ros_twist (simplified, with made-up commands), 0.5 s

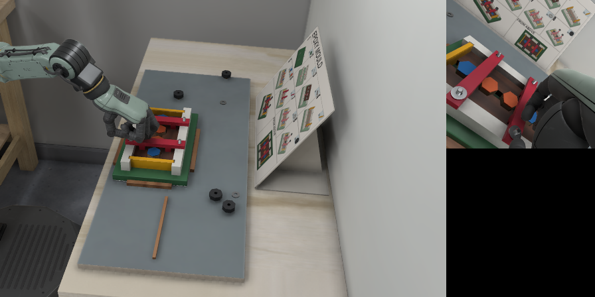R 498 -149 84, 0 0 -100, 100 -5 0, 17, tips 22 31 129, 23 81 130, 8 52 89, -14 48 79. Base. Camera 681 -1146 892, 4 77 -64, 100 0 7

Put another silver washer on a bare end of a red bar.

twist: {linear: {x: 0.098, y: 0.116, z: 0.044}, angular: {x: 0.00, y: -0.01, z: 0.02}}
gripper: {position: 0.016}
thumb: {thumb_x: 0.000, thumb_y: 0.002, thumb_z: -0.001}
index: {index_x: 0.000, index_y: -0.002, index_z: 0.000}
middle: {middle_x: 0.000, middle_y: 0.000, middle_z: 0.000}
ring: {ring_x: 0.000, ring_y: 0.000, ring_z: 0.000}
cmd_vel: {linear: {x: 0.000, y: 0.000}, angular: {z: 0.000}}
